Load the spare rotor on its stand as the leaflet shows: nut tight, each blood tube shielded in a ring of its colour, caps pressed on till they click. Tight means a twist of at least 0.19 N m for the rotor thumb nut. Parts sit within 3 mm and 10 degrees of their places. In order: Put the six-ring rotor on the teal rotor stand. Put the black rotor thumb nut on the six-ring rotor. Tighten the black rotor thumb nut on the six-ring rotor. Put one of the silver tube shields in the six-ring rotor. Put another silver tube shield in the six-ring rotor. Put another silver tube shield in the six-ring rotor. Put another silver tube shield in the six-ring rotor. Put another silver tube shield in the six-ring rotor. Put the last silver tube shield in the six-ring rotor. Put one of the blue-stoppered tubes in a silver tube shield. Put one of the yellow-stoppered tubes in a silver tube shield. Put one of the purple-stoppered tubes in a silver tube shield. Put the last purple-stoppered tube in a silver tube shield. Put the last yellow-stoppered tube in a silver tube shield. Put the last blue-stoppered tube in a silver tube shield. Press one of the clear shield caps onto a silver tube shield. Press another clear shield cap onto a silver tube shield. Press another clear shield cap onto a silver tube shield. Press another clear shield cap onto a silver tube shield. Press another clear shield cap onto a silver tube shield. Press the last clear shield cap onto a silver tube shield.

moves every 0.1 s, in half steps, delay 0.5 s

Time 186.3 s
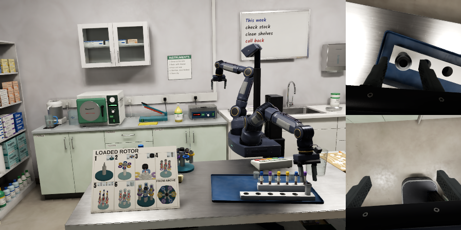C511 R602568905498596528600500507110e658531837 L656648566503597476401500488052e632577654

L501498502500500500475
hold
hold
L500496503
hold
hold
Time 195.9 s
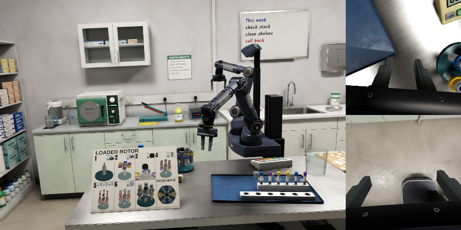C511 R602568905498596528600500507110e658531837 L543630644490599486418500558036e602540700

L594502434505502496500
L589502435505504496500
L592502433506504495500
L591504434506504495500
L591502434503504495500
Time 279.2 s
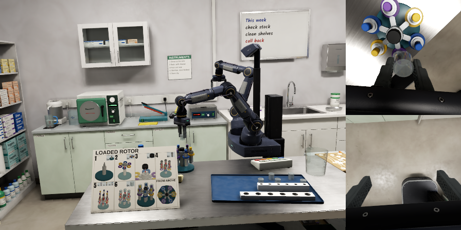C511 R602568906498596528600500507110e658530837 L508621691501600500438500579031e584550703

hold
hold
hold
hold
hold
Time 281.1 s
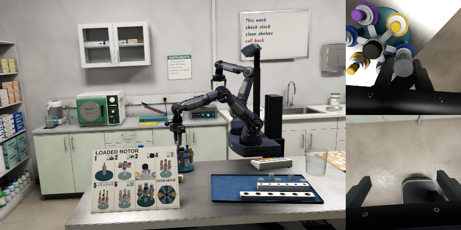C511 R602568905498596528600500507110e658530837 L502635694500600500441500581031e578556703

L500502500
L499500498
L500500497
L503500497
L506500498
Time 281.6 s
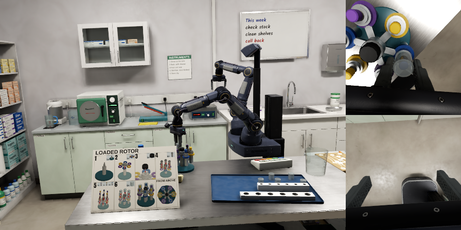C511 R602568906498596528600500507110e658530837 L503637694500600500441500581031e577556703

L507500499
L506502500
L503502503
hold
L501502504
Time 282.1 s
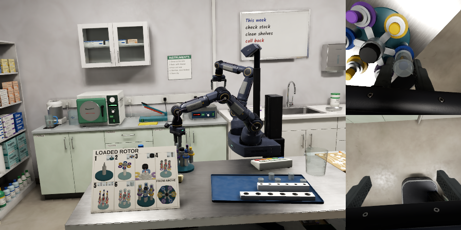C511 R602568906498596528600500507110e658530837 L502637694500600500441500581031e577557703

L500502503
L498502501
L499502498
hold
L504498499
L506500500
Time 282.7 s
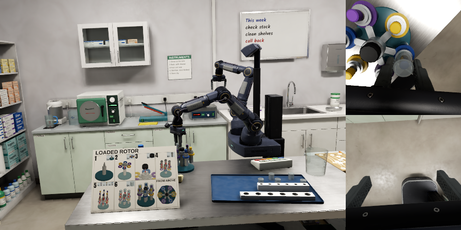C511 R602568905498596528600500507110e658530837 L503637694500600500441500581031e577556703

hold
hold
hold
L504500502
hold
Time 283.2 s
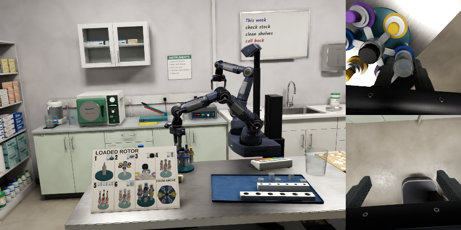C511 R602568905498596528600500507110e658530837 L502638694500600500441500581031e577557703

L503500500
L502500499
L502506499
L500512500
L502516499
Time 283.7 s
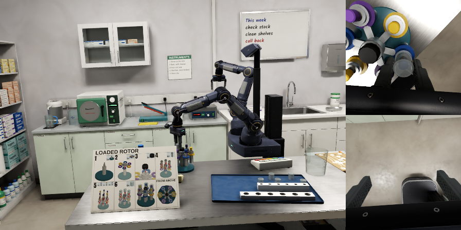C511 R602568905498596528600500507110e658530837 L503638694500600500441500581031e577556703

L502520499
L502520499
L502516499
L502508499
L502500499
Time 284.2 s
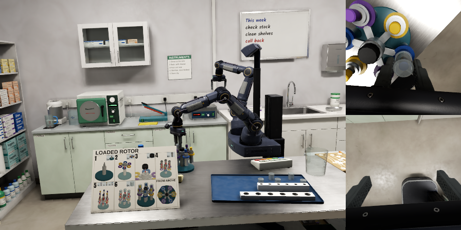C511 R602568906498596527600500507110e658530837 L503638694500600500441500581031e577557703

L502498499
hold
hold
L503500500500500500513
hold
hold
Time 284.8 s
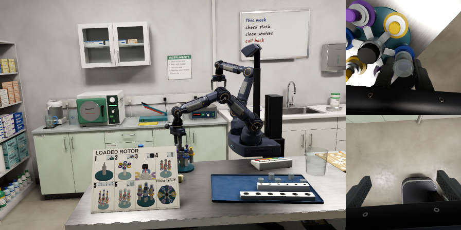C511 R602568906498596527600500507110e658530837 L502638694500600500441500581031e577557703

hold
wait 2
L502494499
L502478499
L503458500
L510436497
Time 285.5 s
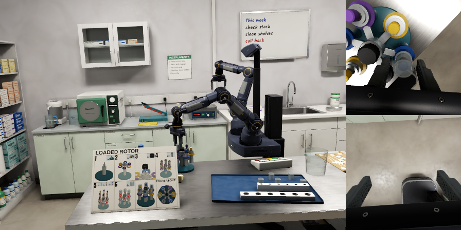C511 R602568905498596528600500507110e658530837 L502639694500600500441500581044e577557703

L519428489500498500506
L541444471500496500500
L561470454500494500500
L576494441500492500500
L583508438500492500500
L586514438500490500500
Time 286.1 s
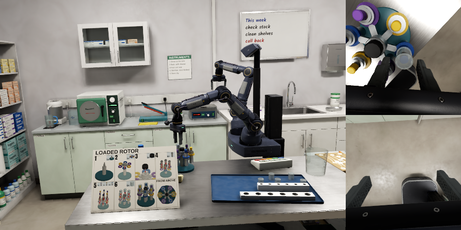C511 R602568905498596528600500507110e658530837 L503630693500600500441500581044e579554703

L586514438502490499500
L586514438502490499500
L586514438500492500500
L588514437499492498500
L587514435499490498500
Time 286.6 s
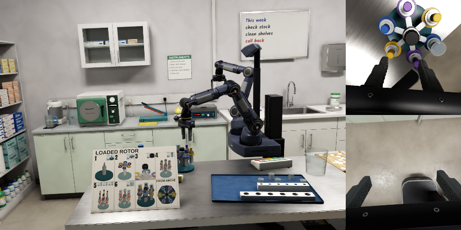C511 R602568905498596528600500507110e658530837 L519624681499600500437500577050e593545699

L587514435500490500500
L586512438500492500500
L585512439500492500500
L587514435500490500500
L588514437500490500500
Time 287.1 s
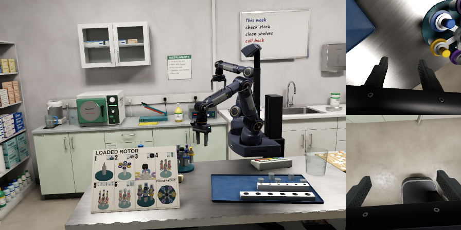C511 R602568905498596528600500507110e658530837 L539628666500600500431500572050e607540695

L586514438499492498500
L586514438499490498500
L585514436500490500500
L585514436500492500500
L585514436500492500500
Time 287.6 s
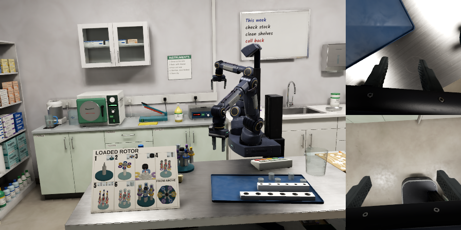C511 R602568905498596528600500507110e658530837 L564632646500600500424499565050e617538692

L585514439500490500500
L585516439499490498500
L580526440497492500500
L573538447498492501500
L553550463500494500500
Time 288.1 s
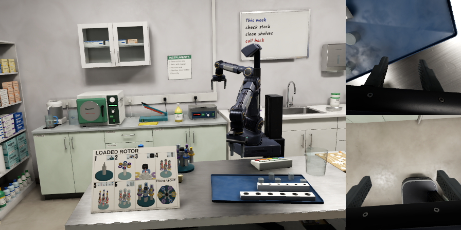C511 R602568905498596528600500507110e658530837 L587636629500600500419500559050e620540689

L532558479
L512548490
L504534499
L500514503
L500504503
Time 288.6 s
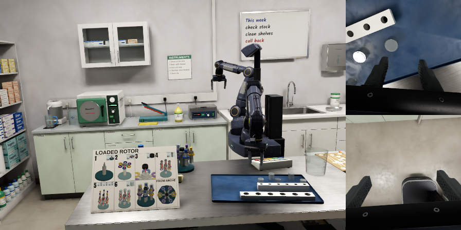C511 R602568905498596528600500507110e658530837 L608643612500600500415500552050e621546680

hold
hold
hold
hold
L500498503
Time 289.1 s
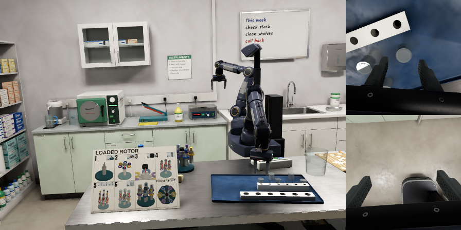C511 R602568905498596528600500507110e658530837 L613654609500600500414500551050e619552674

hold
L500498503
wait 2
L501514502
L500530500
L500540500
L501542502
L501534502
L500526503
L501512502
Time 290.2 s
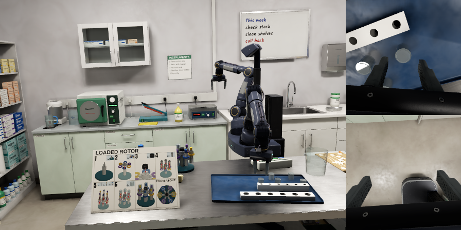C511 R602568905498596528600500507110e658530837 L613655609500600500414500551050e619552673

hold
hold
L500498503500498500460
L500498503500498500460
L501498502500500500460
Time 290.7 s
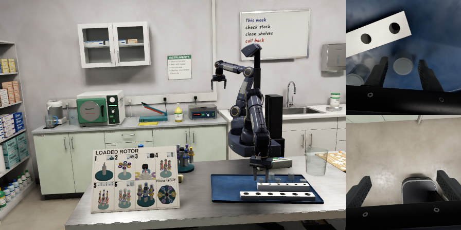C511 R602568905498596528600500507110e658530837 L612665609500600500414500551050e617557669

hold
L500500500500500500460
L498500501500500500469
hold
hold
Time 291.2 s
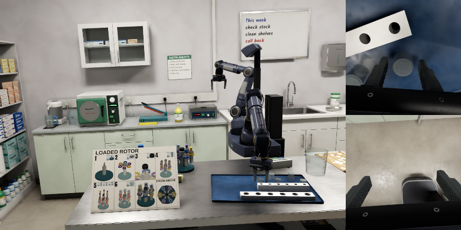C511 R602568905498596528600500507110e658530837 L612666609500600500414500550050e617557669

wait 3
L501480502
L500456503
L492430506
L480412514500502500500
L461408525500506500500
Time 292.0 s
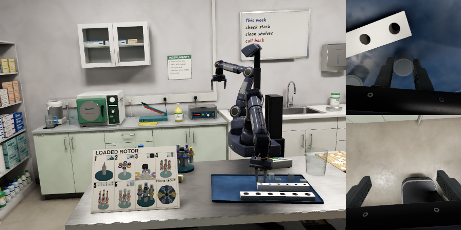C511 R602568905498596528600500507110e658530837 L612666609500600500414500551031e617557669

L446422535500508500500
L430438544500510500500
L419458550500510500500
L413470555500510500500
L413478555500510500500
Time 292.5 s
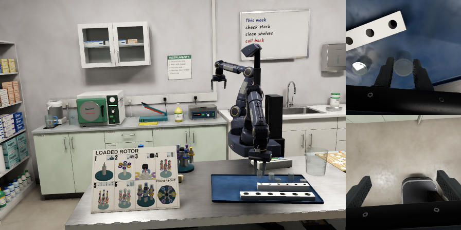C511 R602568905498596528600500507110e658530837 L610652611500600500414500551031e619550675

L409480556500512500500
L410482555501512502500
L410482555501512502500
L409482556500512500500
L411482556500512500500
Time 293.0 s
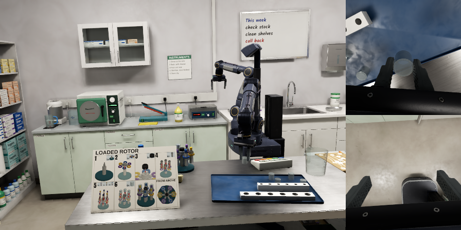C511 R602568905498596528600500507110e658530837 L591638622500600500419500558031e619542686

L410482555501512502500
L412482553501510502500
L410482555500510500500e464514501
L411482556500512500500
L410480555500512500500
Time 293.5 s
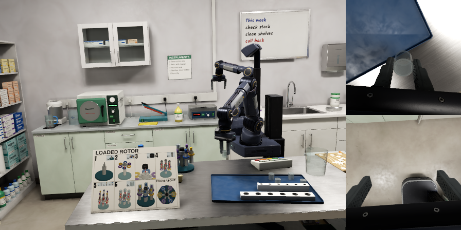C511 R602568905498596528600500507110e658530837 L567633637500600500426500567031e614540690

L410480555500512500500
L411482556500512500500
L410482558501512502500
L410482555500512503500
L410482555498512501500
